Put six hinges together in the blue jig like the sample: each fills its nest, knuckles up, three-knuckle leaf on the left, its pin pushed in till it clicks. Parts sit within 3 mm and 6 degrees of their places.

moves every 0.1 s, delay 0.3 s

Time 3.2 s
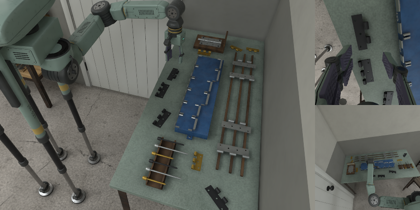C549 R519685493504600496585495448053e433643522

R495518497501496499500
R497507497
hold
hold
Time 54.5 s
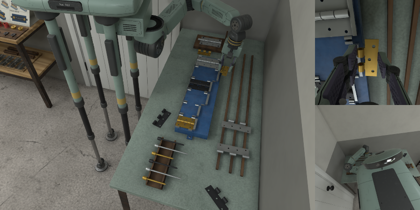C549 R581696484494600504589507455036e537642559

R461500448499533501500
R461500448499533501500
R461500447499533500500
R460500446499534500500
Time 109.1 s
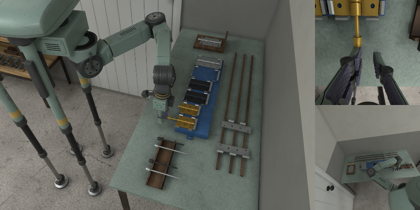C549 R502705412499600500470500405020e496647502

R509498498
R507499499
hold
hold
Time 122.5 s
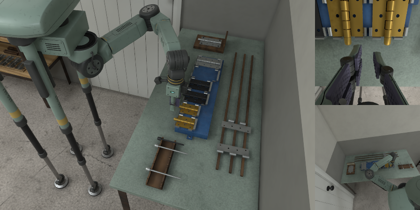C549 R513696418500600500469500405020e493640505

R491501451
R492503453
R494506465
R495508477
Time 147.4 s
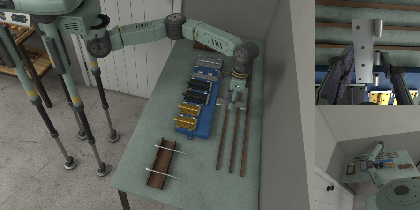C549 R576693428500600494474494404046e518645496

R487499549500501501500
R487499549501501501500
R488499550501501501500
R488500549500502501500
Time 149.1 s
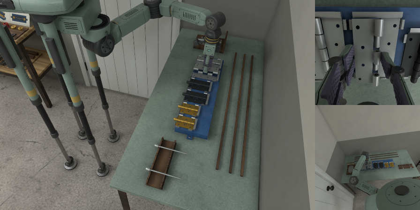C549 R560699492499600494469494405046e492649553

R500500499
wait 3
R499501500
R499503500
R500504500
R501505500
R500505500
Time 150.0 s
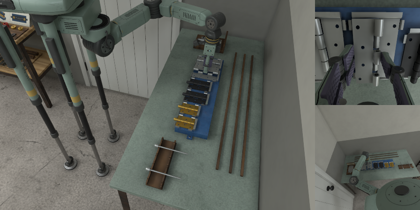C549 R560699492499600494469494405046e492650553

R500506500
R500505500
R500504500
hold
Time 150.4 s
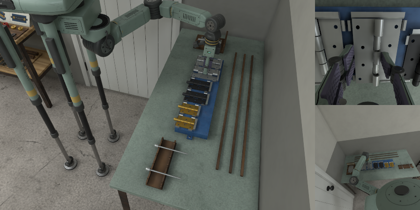C549 R560702492499600494469494405046e492651553

R500501500500500500510
R500501500500500500506
hold
hold
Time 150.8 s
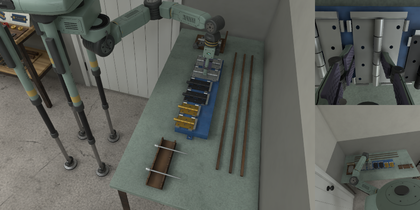C549 R560703492499600494469494405046e492651553

hold
hold
R500492501
R499484498500500500467
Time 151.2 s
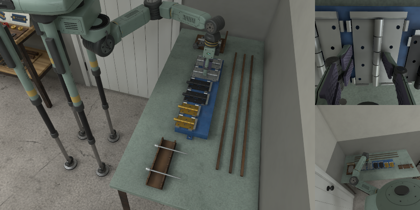C549 R560703492499600494469494405052e492652553

R493481483
R485485467
R480491456
R478496452
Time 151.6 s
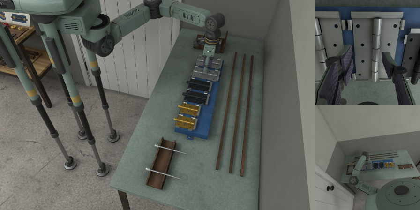C549 R559698489499600494469494405046e493649552

R478499450501500500500
R478500450
R477500449
R478500451
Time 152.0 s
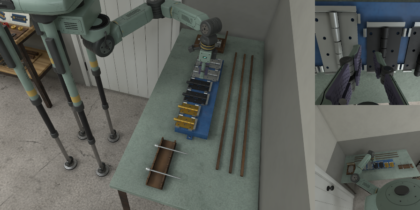C549 R551696473499600495469495405019e496647548

R478500450500500500500
R477500449
R478500450
R478500451500500500500
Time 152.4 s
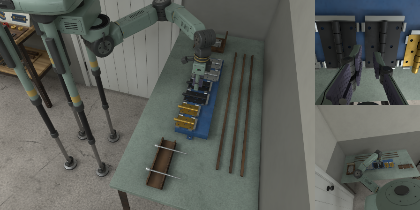C549 R542696451499600496469496405019e504644537

R477500450
R477500449500500500500
R478500450501500500500
R478500451
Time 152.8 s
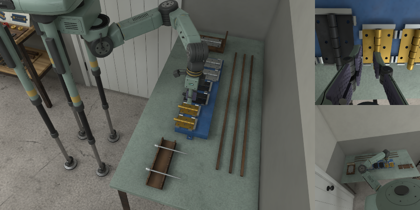C549 R532696430499600497469497405019e511642522

R477499450
R477500450
R478500451
R478500450500500499500
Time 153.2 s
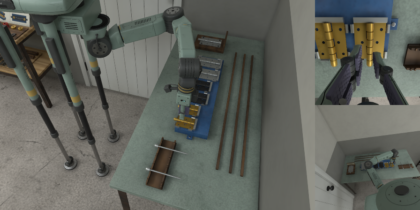C549 R521696406499600498469498405019e517640497

R477500449
R476500449500500500500
R478500451500500500500
R478500450
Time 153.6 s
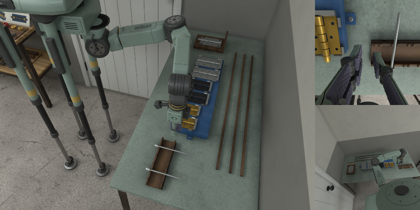C549 R511696384500600499469499405019e516639475

R478501450500500499500
R478503452
R484506463
R490509476
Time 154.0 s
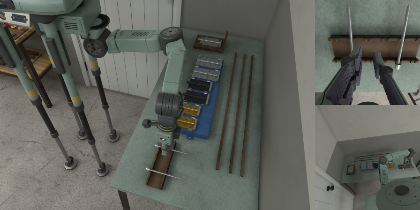C549 R501696363499600500469500405019e510640453

R496507489
hold
hold
R500499500500500500500
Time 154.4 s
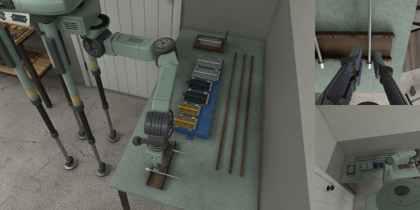C549 R496699352500600500469500405019e504642442

hold
R500500500
R501501500
R501507500
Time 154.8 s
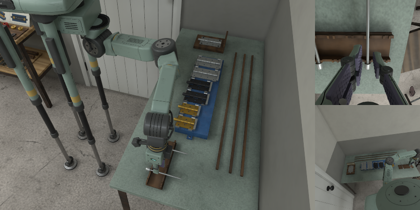C549 R496699352500600500470500405019e504642442

R501513499
R500517500
R500516500
R500511500
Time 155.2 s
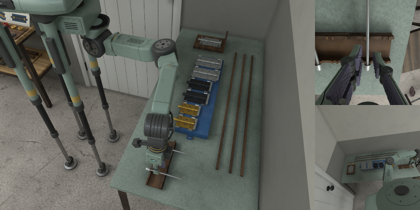C549 R496701352500600500470500405019e504643441

R500506500
R500503500
hold
hold
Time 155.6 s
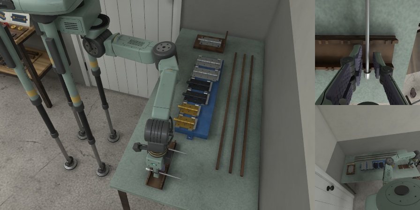C549 R496706351500600500469500405019e505645441

R500500500500500500481
hold
hold
hold
hold
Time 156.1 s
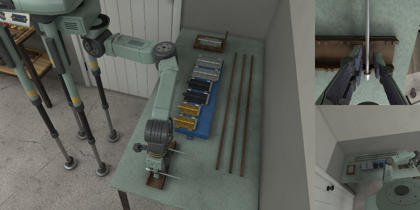C549 R496707351500600500470500405017e505646441

hold
hold
hold
hold
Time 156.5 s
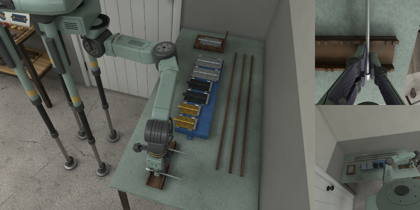C549 R496707351500600500470500405005e505646441

hold
R500489500
R500479503
R502474516
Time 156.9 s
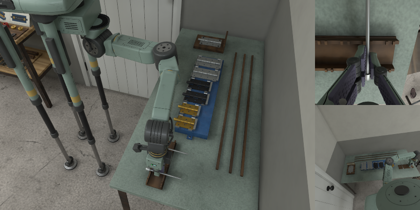C549 R496707351500600500469500405005e505646441

R505477532
R508485546
R509493554
R509499556
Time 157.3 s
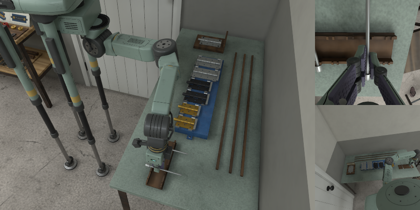C549 R496700354500600500469500405005e506642444

R509500557
R509500557
R509500556
R509501558
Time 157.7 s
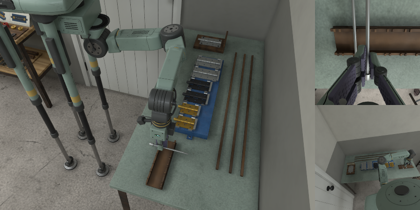C549 R501696378501600499469500405005e515638471

R508500558
R508500556
R509500557
R509501558
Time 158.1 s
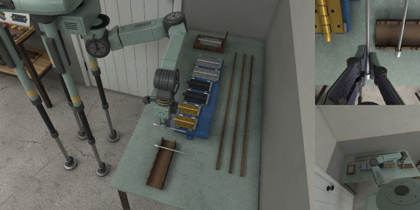C549 R504696402501600499469500405005e517638495

R509500557
R509500556
R509500556
R509501558
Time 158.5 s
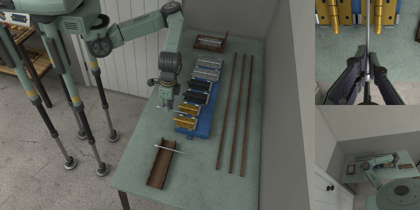C549 R508696423501600499470500405005e514639513

R508500556
R508500557
R508500556
R509500555
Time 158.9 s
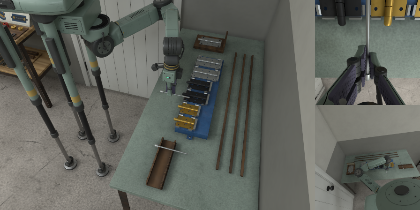C549 R512696450500600499469500405005e500643542

R509500555
R509500557
R509502556
R508507552e462510523
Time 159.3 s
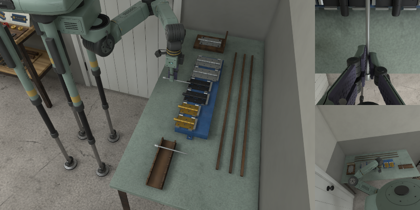C549 R515696470500600499469500405005e488646556

R507513544e464496518
R504517526e478492509
R501518510e492500503
R500513501e500505500
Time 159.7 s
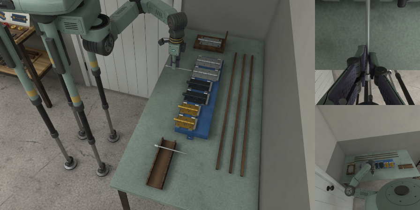C549 R519698496500600499469499405005e467650570

R501505499500500500500e501502500
R500500499
hold
hold
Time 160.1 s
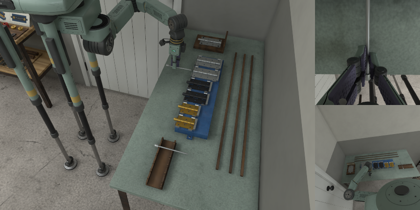C549 R520704501500600500469500405005e465650571

R503499499
R506499497
R508499497
R508500497
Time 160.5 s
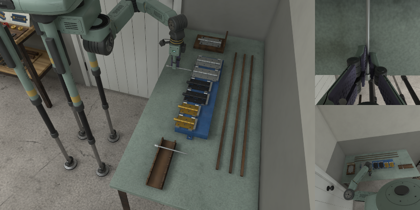C549 R520704500500600500469500405005e465650571

R511500497
R515500495
R520500493
R524500492
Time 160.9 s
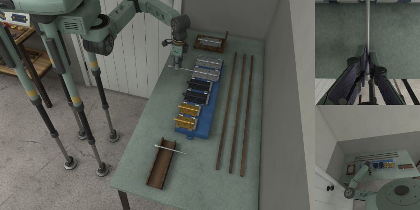C549 R524704499500600500469500405005e469650570

R525500492
R523500493
R515499496
R506500498
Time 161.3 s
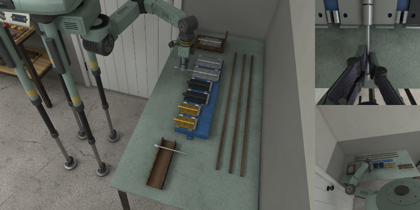C549 R532704496499600500470500405005e474650567

R502500499
hold
R502500499499500500514
hold
hold
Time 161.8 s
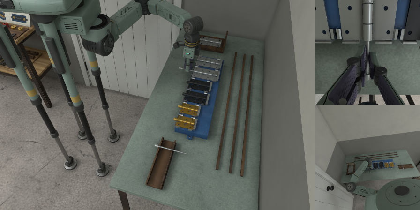C549 R537704495500600500470500405005e479649564

hold
hold
hold
R497500501
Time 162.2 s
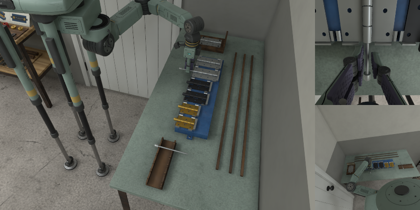C549 R537704494499600500470499405017e479650563

R487500505
R474500509
R464500512
R461501512
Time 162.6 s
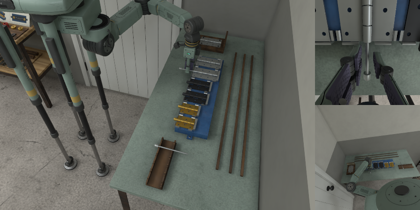C549 R537704495500600500469499405020e479650564

R468502509
R481501503
R491501495
R496500490
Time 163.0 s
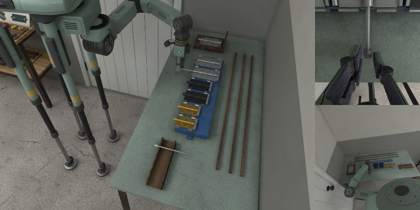C549 R523704499500600500470500405020e468650570

R500500491
R505500494
R511500495
R515499495
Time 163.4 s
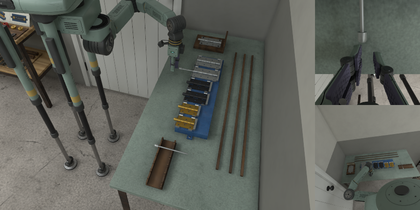C549 R518704498500600499470499405020e465650571

R522499493
R526500492
R527499491
R526499492
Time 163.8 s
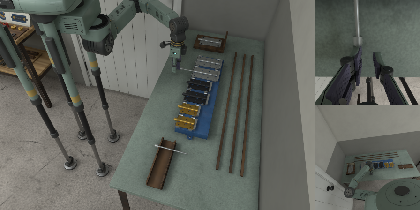C549 R521704496499600500470499405020e469650569

R522498493
R517498495
R512498496
R509498497
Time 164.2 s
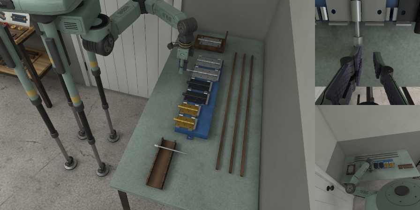C549 R530704493498600500470499405020e477649565

R507498498
hold
hold
hold
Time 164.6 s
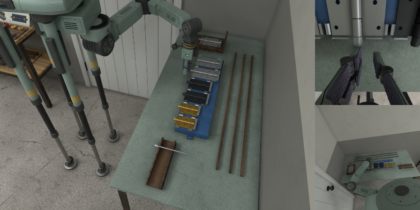C549 R534703492498600500470499405020e480649563

R501497500
R497495501
R496493501
R497491498
R496487484
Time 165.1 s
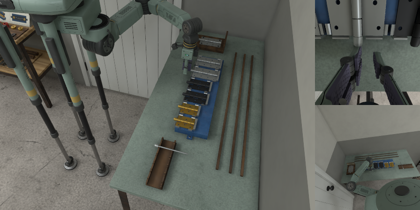C549 R534703492499600500470499405020e479648563

R492484467
R489488455
R488496450
R487500448500500500500
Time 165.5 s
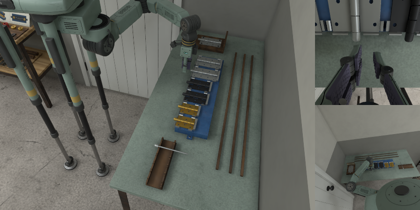C549 R532699489500600499470499405020e480647562

R487500446
R487500447
R487500446
R487500446
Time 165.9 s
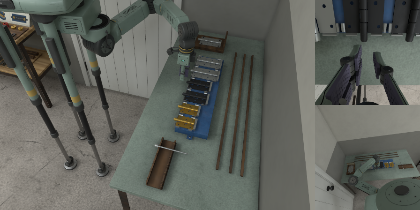C549 R527696466500600500469500405020e495641548

R487500447
R487500447
R487500447
R487500447
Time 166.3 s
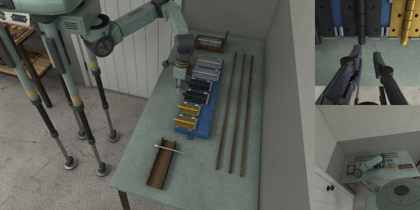C549 R521696443500600500470500405020e507639530

R487500447
R487500446
R488500447
R487499447
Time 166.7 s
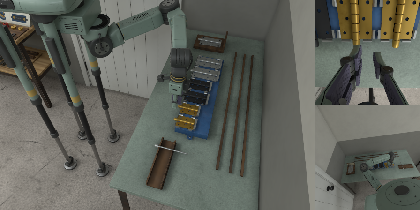C549 R516696424499600500470500405020e513637514

R487500447
R487501446
R488503449
R490506461
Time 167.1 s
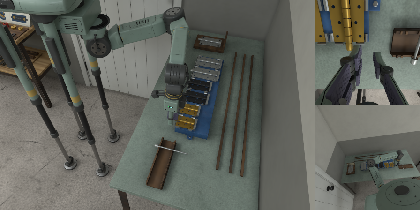C549 R510696401499600500470500405020e516636491

R494509475
R498507488
hold
hold
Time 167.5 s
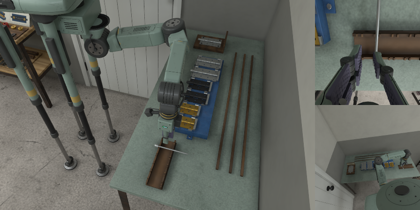C549 R505697380499600501470500405020e515638470

hold
R501506500
R501513499
R501517500
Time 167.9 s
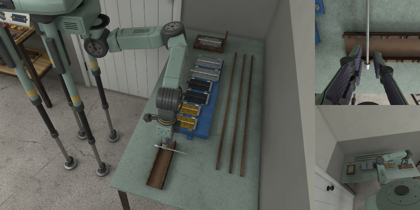C549 R504699377499600500470500405020e514639467

R500516500
R500511500
R500506500
R500503500
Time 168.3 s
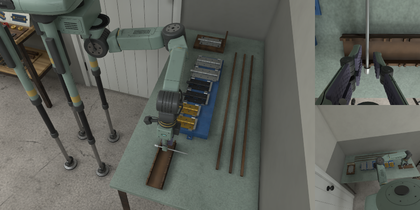C549 R505704377499600500470500405020e515642467

hold
hold
R500500500500500499480
hold
